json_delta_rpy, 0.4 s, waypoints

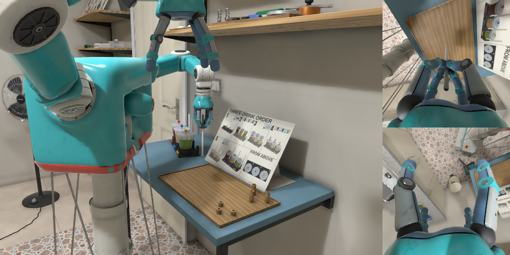R 302 -348 527, 0 0 -100, 54 84 0, 126, tips 0 -73 123, 72 0 123, 0 72 123, -72 0 123. L 305 300 247, -1 0 -100, 42 91 0, 0, tips 0 7 121, 7 0 121, 0 -7 121, -7 0 121. Base. Camera 373 -874 549, -10 96 -25, 99 10 0

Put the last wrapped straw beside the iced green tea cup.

{"right": {"position": {"x": -0.2, "y": -0.1, "z": 0.2}, "ring": {"ring_x": 0.1, "ring_y": 0.0, "ring_z": 0.0}}, "left": {"position": {"x": -47.5, "y": 143.3, "z": 2.1}, "rotation": {"roll": 0.1, "pitch": 0.2, "yaw": -0.1}, "thumb": {"thumb_x": 0.0, "thumb_y": -24.8, "thumb_z": -19.9}, "index": {"index_x": -34.9, "index_y": 0.0, "index_z": -33.9}, "middle": {"middle_x": 0.0, "middle_y": 34.0, "middle_z": -32.9}, "ring": {"ring_x": 33.9, "ring_y": 0.0, "ring_z": -32.9}}, "base": {"forward": 0.0, "left": 0.1, "turn_left": 0.0}}
